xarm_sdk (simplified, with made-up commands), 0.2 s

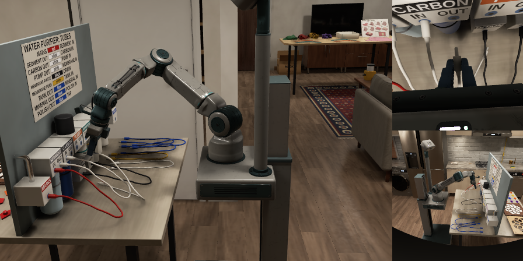R 572 189 198, 36 0 -93, 0 -100 0, 13. Base. Camera 22 1564 768, 10 -94 -33, -100 -9 -4
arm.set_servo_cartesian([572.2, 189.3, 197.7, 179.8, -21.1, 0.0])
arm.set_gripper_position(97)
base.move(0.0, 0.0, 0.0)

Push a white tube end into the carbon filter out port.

arm.set_servo_cartesian([597.9, 189.0, 197.9, 179.8, -21.4, -0.4])
arm.set_gripper_position(0)
base.move(-0.1, 0.0, 0.0)
